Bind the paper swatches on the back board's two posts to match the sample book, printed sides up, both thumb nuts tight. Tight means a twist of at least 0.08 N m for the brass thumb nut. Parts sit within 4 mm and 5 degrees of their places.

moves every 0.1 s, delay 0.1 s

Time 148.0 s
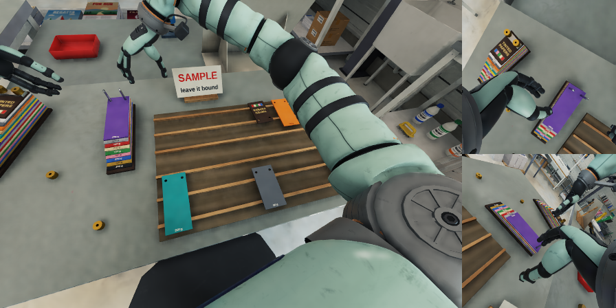C560 R456572347500600499407499464066t513500604i518579605m503579605e540545327 L407568327571569513570428496030t513482604i520440606m505439605e401505246 E474549

R542503501500501500500i500499500 L475499488500504500500
R548504501 L478499490500503500500
R552504501 L485498492500502500500
R553504502499501500500 L493498495
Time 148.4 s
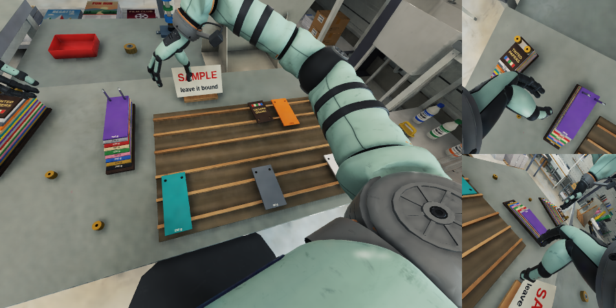C560 R476574348500600499406499465065t513500604i518578606m503579605e561548328 L398568323572568510569428493030t513482604i520440606m505439605e397507243 E474549

R553505502
R552505502500501499500
R552505502
R552505502
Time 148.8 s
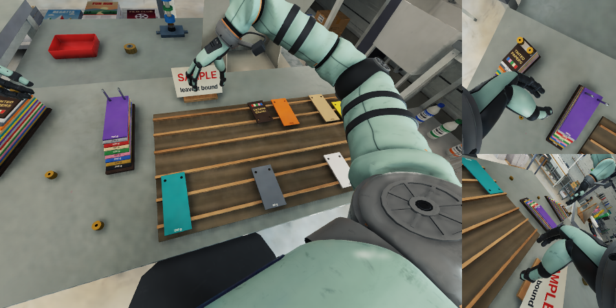C560 R499577350500600500406500467066t512500604i518578605m503579605e581549324 L397568323572568510569428493030t513482604i520440606m505439605e396507243 E474549

R552504502499501500500
R552505502
R552505502
R552505502500501499500
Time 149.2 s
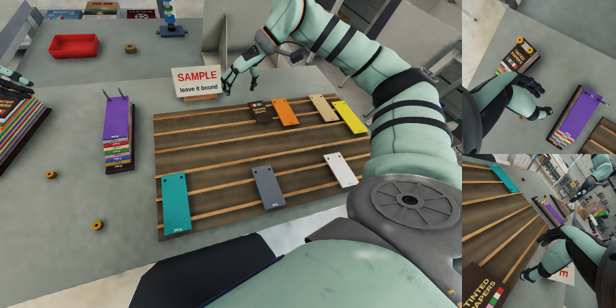C560 R519580351499600499405499468066t512500604i518578605m503579605e595547318 L397568323572569510569428493030t513482604i520440606m505439605e396507243 E474549

R552504501
R552504501
R552505502500501500500
R552505502
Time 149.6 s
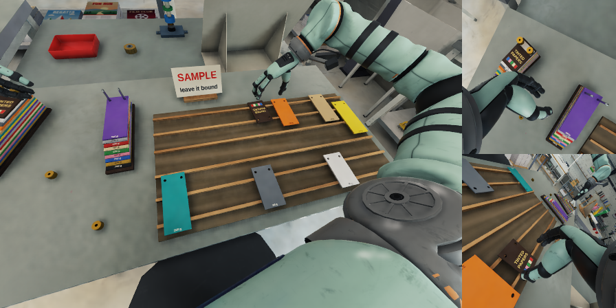C560 R545583352499600500405499470066t512500604i518578605m503579605e611540305 L397568323572569510569428493030t513482604i520440606m505439605e396507244 E474549

R552504502500501499500
R551504502
R552505501500501499500
R552505501
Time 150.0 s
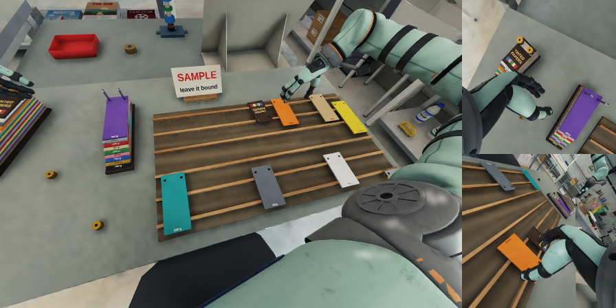C560 R565585354499600500404499471066t512500604i518578605m503579605e615534298 L397568323572569510569428493030t513482604i520440606m505439605e396507244 E474549

R551505501500501499500
R551504501
R552504501500501499500
R552506501
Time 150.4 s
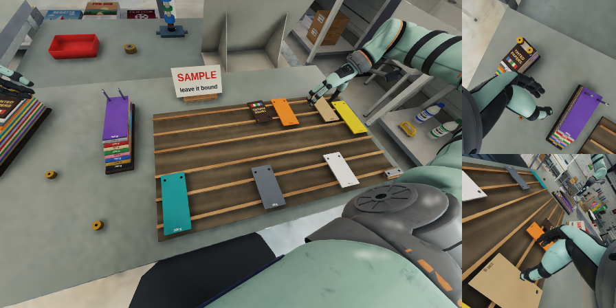C560 R591588356499600500404499473066t512500604i518578605m503579605e618530294 L397568323572569510569428493030t513482604i520440606m505439605e396507244 E474549

R551507501500501499500
R546508501
R540509501
R530509500
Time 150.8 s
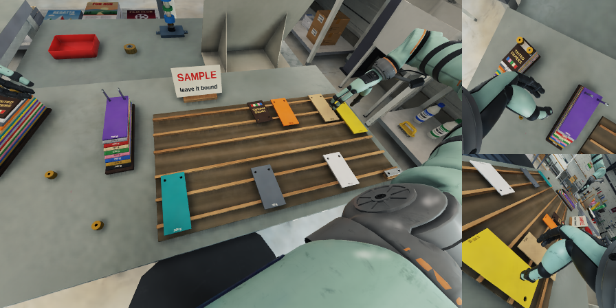C560 R609592357499600500404499474066t512500604i518578605m503579605e618534295 L397568323572569510569428493030t513482604i520440606m505439605e396507244 E474549

R519507499
R509503499
hold
hold
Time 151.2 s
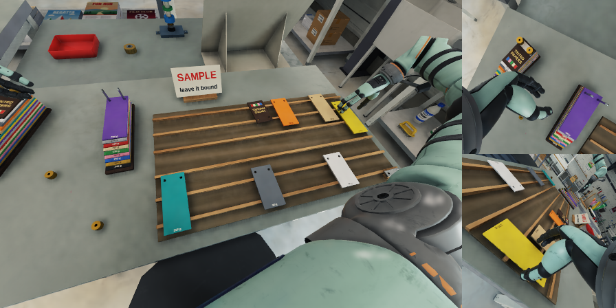C560 R617595357500600500404500474066t512500604i518578605m503579605e616540298 L397568323572569510569428493030t513482604i520440606m505439605e396507244 E474549

hold
hold
hold
R498498497
hold
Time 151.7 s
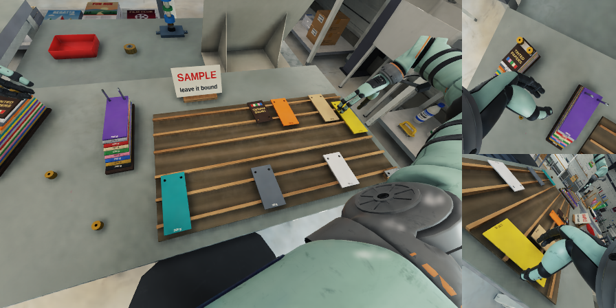C560 R617595357500600500404500473066t512500604i518578605m503579605e616540298 L397568323572569510569428493030t513482604i520440606m505439605e396507244 E474549

R499498498
hold
hold
hold
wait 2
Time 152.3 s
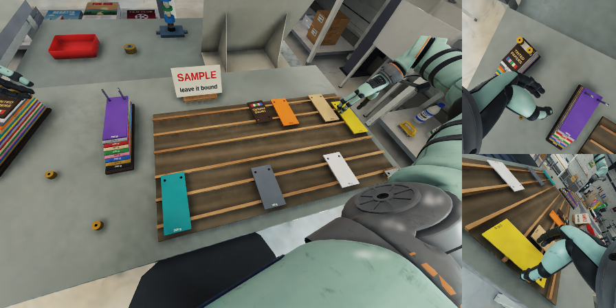C560 R617595357500600500404500473066t512500604i518578605m503579605e616540298 L397568323572569510569428493030t513482604i520440606m505439605e396507244 E474549

R499503498501501500500
R498508498
R498508497500501501500
R499507498
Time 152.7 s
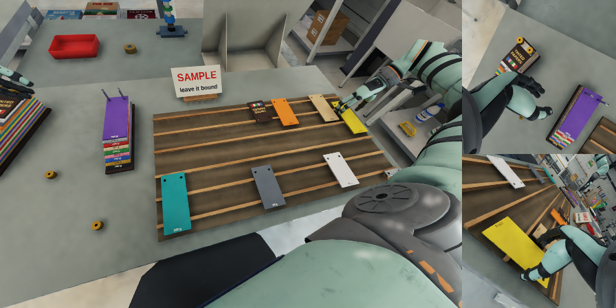C560 R616598357500600500403500475066t512500604i518578605m503579605e617541298 L397568323572569510569428493030t513482604i520440606m505439605e396507244 E474549

hold
R499500498
hold
hold
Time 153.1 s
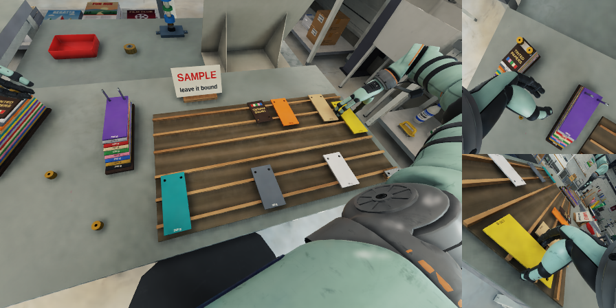C560 R616599357499600500403499475065t512500604i518578605m503579605e616542298 L397568323572569510569428493030t513482604i520440606m505439605e396507244 E474549

Rt501507500i500495500m500494500
Rt502511500i500492500m500492500
Ri500492500m500492500
Rt501508500i500492500m500493500
Rt501512500i500490500m500492500
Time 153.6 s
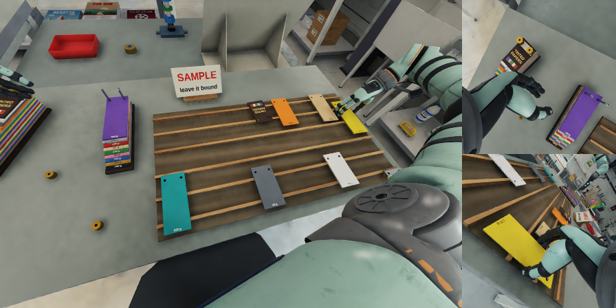C560 R616599357499600500403499475055t514506604i518573605m503573605e616542298 L397568323572569510569428493030t513482604i520440606m505439605e396507244 E474549

Rt501516500
Ri500490499
Rt501517499i499490499
Rm500493499
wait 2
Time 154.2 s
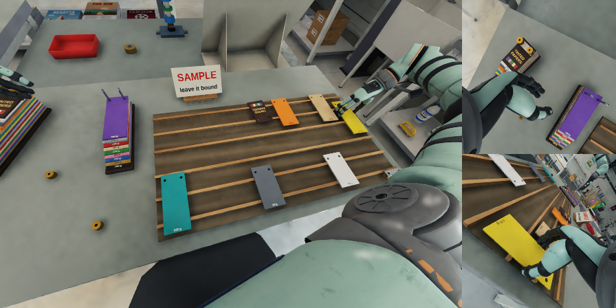C560 R616599357499600500403499475053t514505605i518571605m503571606e617542298 L397568323572569510569428493030t513482604i520440606m505439605e396507244 E474549

R499492498
R498484498
R493476497
R485472496
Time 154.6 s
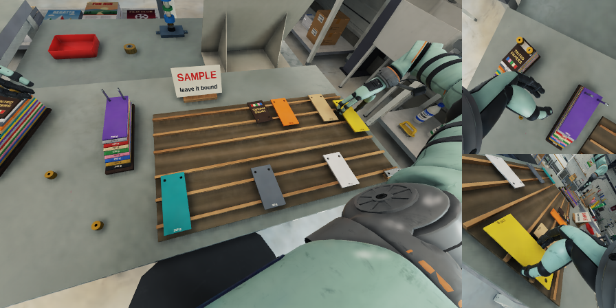C560 R615595357499600500403499475053t515505605i517571605m503571606e617538297 L397568323572569510569428493030t513482604i520440606m505439605e396507244 E474549

R470477494500499500500
R457485493
R450491493
R447494492
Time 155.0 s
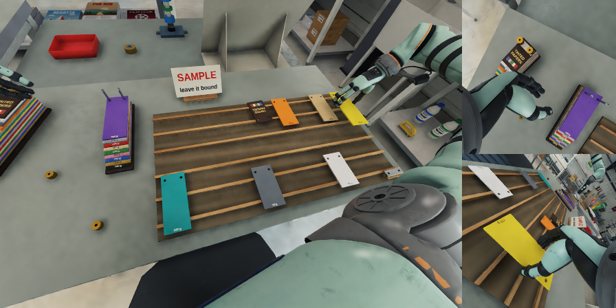C560 R601587355501600500403500474053t515505605i517571605m503571606e618529293 L397568323572569510569428493030t513482604i520440606m505439605e396507244 E474549

R446495492
R447495493500500501500
R447494493
R447494493
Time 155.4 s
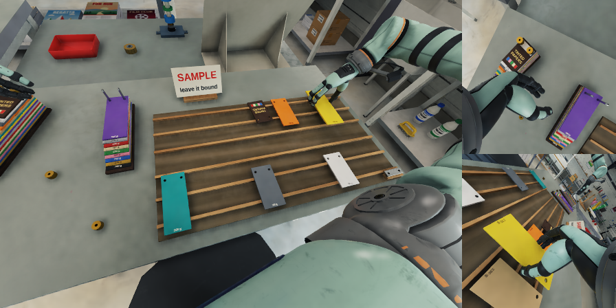C560 R581586353501600500403501474053t515505605i517571605m503571606e618527293 L397568323572569510569428493030t513482604i520440606m505439605e396507244 E474549

R447495493
R446495493
R446495493500499501500
R446495493
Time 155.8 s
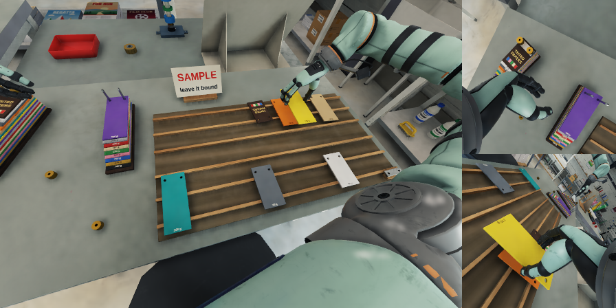C560 R557584350501600499403501474053t515505605i517571605m503571606e616533297 L397568323572569510569428493030t513482604i520440606m505439605e396507244 E474549

R446495493
R447494493
R447495493
R446495493
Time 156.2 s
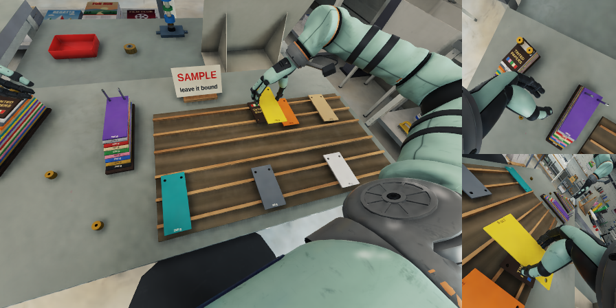C560 R534583347501600499404500473053t515505605i517571605m503571606e609542307 L397568323572569510569428493030t513482604i520440606m505439605e396507244 E474549

R446495493
R446495493
R446495493
R446495493500499501500
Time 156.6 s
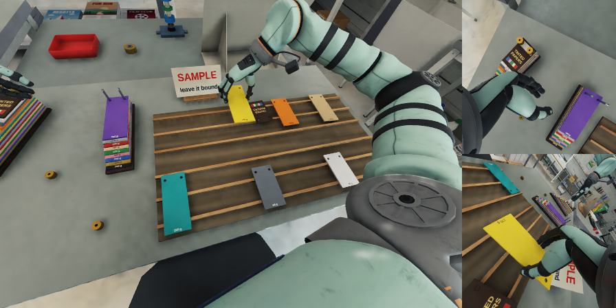C560 R508581344501600499404500473053t515505605i517571605m503571606e590550320 L397568323572569510569428493030t513482604i520440606m505439605e396507243 E474549

R447495493
R447495493
R446495493
R446495493
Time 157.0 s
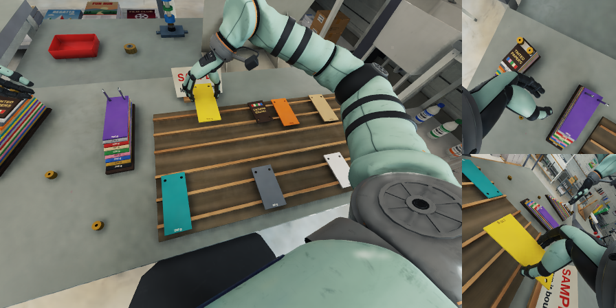C560 R487580341500600498404500472053t515505605i517571605m503571606e575551326 L397568323572569510569428493030t513482604i520440606m505439605e397507243 E474549

R447495493
R447495493
R446495493
R447497493
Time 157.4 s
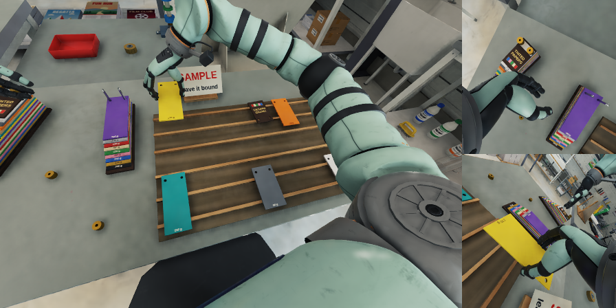C560 R461578338500600498404500472053t515505605i517571605m503571606e548550328 L397568323572569510569428493030t513482604i520440606m505439605e397507243 E474549

R448499493
R449501493
R455502493
R464502494501500501500
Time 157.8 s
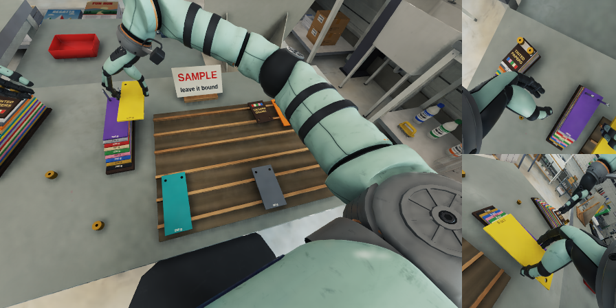C560 R438579336501600498404500472053t515505605i517571605m503571606e526547322 L397568323572569510569428493030t513482604i520440606m505439605e397507243 E474549

R474502496
R484501497
R493500498
hold
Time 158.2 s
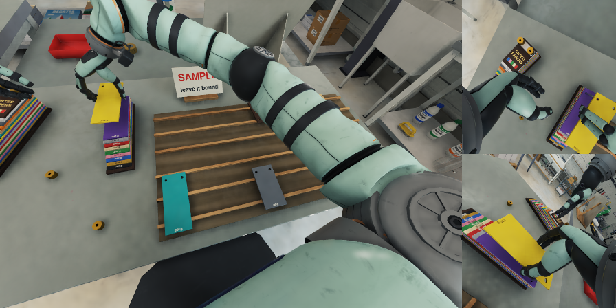C560 R428580335500600498404500472053t515505605i517571605m503571606e517546318 L397568323572568510569428493030t513482604i520440606m505439605e397507243 E474549

hold
R502498499
hold
hold
hold
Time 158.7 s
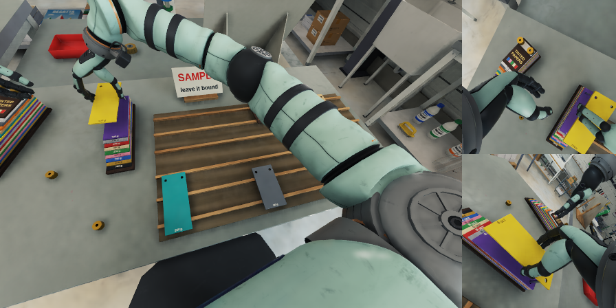C560 R427580335500600498404499472053t515505605i517571605m503571606e517546318 L397568323572568510569428493030t513482604i520440606m505439605e397507243 E474549

R504498500
hold
hold
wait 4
R501499498502499500500
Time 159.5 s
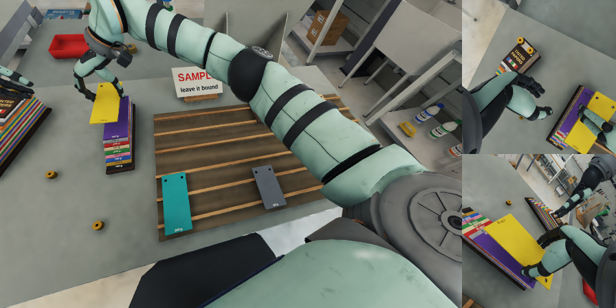C560 R428580335500600498404499472053t515505605i517571605m503571606e517546318 L397568323572568510569428493030t513482604i520440606m505439605e397507243 E474549

R501500497503498501500
R501501497502498501500
R502502499
R502503499
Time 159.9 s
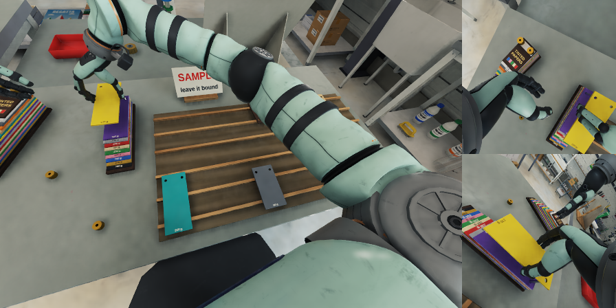C560 R428581334499600501405500470053t515505605i517571605m503571606e517547318 L397568323572568510569428493030t513482604i520440606m505439605e397507243 E474549

R502503499
R501503499
R501503499
R502502499
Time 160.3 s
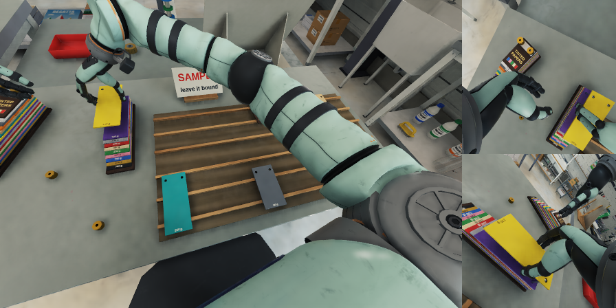C560 R427583334499600501405500470053t515505605i517571605m503571606e517548318 L397568323572568510569428493030t513482604i520440606m505439605e397507243 E474549

R502501499
R502500499
hold
hold
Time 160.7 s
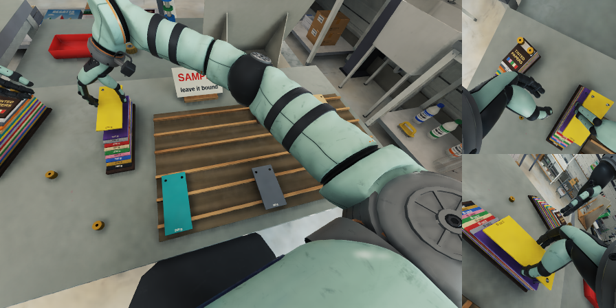C560 R427584334499600501405500470053t515505605i517571605m503571606e517548318 L397568323572568510569428493030t513482604i520440606m505439605e397507243 E474549

hold
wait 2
R503496499
R503494499
R502496499
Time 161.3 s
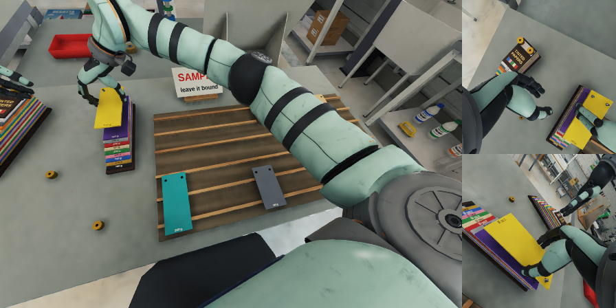C560 R428583335499600501405500470053t515505605i517571605m503571606e518548318 L397568323572568510569428493030t513482604i520440606m505439605e397507243 E474549

R502499499
R502501499
R502501499
hold
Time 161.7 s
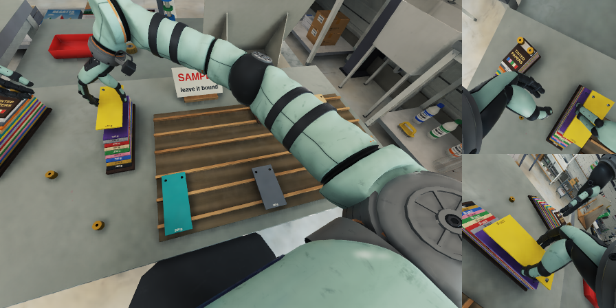C560 R428584335499600501405500470053t515505605i517571605m503571606e518548318 L397568323572568510569428493030t513482604i520440606m505439605e397507243 E474549

hold
hold
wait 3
R501496499
R500494498
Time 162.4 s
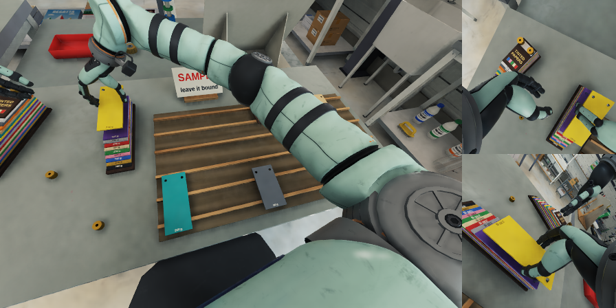C560 R428584335499600501405500470053t515505605i517571605m503571606e518548318 L397568323572568510569428493030t513482604i520440606m505439605e397507243 E474549

R501496498
R502499499
R502501500
R502502499
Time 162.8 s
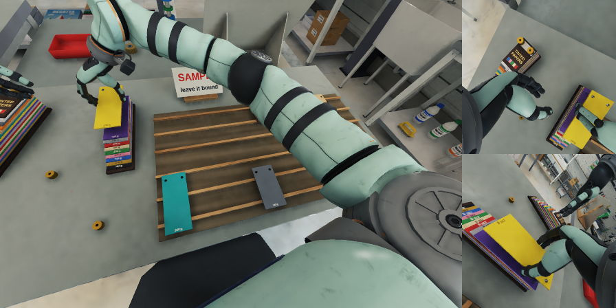C560 R428584335499600501405500470053t515505605i517571605m503571606e518548318 L397568323572568510569428493030t513482604i520440606m505439605e397507243 E474549

hold
hold
hold
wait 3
R501499500
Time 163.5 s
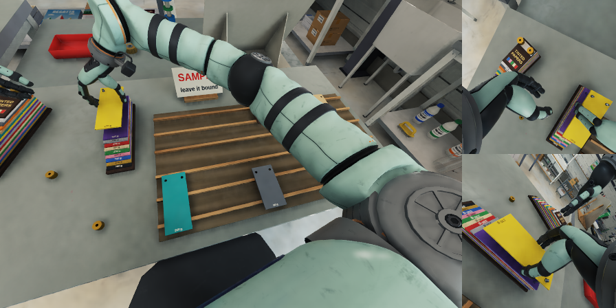C560 R428584334499600501405500470053t515505605i517571605m503571606e518548318 L397568323572568510569428493030t513482604i520440606m505439605e397507243 E474549

R502501500
R502506499
R502510499
R502511499
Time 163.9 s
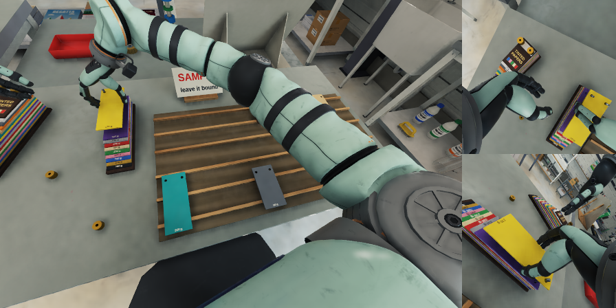C560 R427587335499600501405500470053t515505605i517571605m503571606e517550318 L397568323572568510569428493030t513482604i520440606m505439605e397507243 E474549

R502511499
R502507499
R502502499
hold
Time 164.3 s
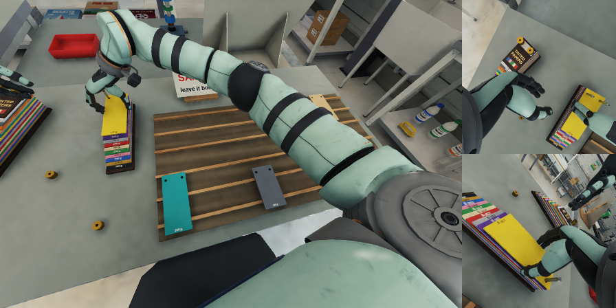C560 R428591335499600501405500470053t515505605i517571605m503571606e518552318 L397568323572568510569428493030t513482604i520440606m505439605e397507243 E474549

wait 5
Rt500508500i500498500m500497500
Rt501500500i500499500m500499500
Rt500499500i500501500m500501500
Rt500498500i500501500m500502500
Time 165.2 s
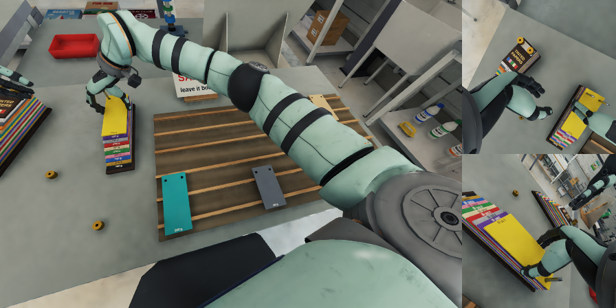C560 R428591335499600501405500470055t515505605i517572605m503571606e518552318 L397568323572568510569428493030t513482604i520440606m505439605e397507243 E474549

Rt500498500i500502500m500503500
Rt500498500i500503500m500503500
Rt499494500i500507500m500508500
Rt498496500
